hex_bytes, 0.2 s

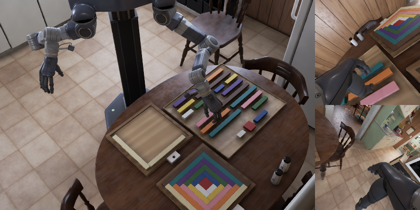R -555 1169 1153, 0 100 0, -28 0 -96, 96, tips 15 -12 123, 21 106 124, 4 106 125, -13 107 122, -28 104 102. L 209 1365 1057, 3 100 -4, -68 5 73, 32, tips 15 -24 124, 24 -70 125, 6 -71 125, -10 -40 66, -21 -39 59. Base. Camera 1434, -4 76 65, 100 5 0

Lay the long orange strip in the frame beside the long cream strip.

8008008008008008000008008008008008008008008008008008008008008008006CD7D08357AD7F47F5AB1800800800800800800800800800800800800800800800800800800
